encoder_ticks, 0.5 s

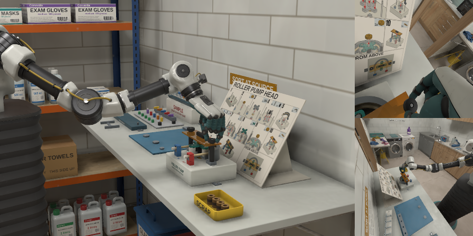R joints 39 44 64 7 -84 49, 481 -670 143, 1 0 -100, 33 -94 0, 10, tips 13 30 124, 17 64 126, 7 45 62, -10 43 56, -22 41 51. Torso joints 433. Base. Camera -451 -1739 554, 58 78 -24, 80 -60 0
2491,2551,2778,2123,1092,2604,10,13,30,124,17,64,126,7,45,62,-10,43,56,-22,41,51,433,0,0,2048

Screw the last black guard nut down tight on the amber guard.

2491,2552,2780,2123,1088,2606,31,15,15,124,16,79,125,7,43,69,-10,42,60,-21,39,55,433,0,0,2048
